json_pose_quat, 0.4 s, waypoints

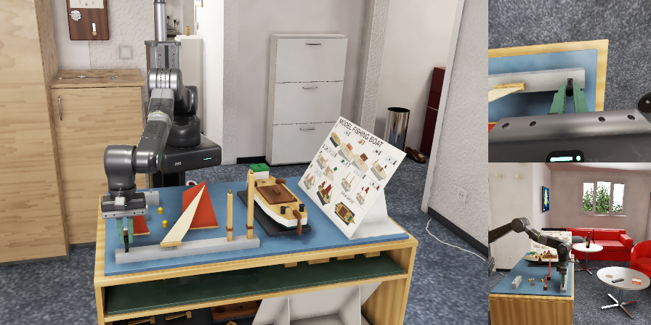R 686 -425 76, 1 0 -100, -25 -97 0, 12. Base. Camera 1787 -701 713, -81 47 -35, 49 87 3
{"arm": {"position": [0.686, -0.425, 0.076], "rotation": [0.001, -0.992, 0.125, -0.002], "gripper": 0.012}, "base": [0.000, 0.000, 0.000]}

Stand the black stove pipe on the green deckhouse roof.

{"arm": {"position": [0.587, -0.321, 0.139], "rotation": [0.000, -0.993, 0.120, 0.000], "gripper": 0.000}}
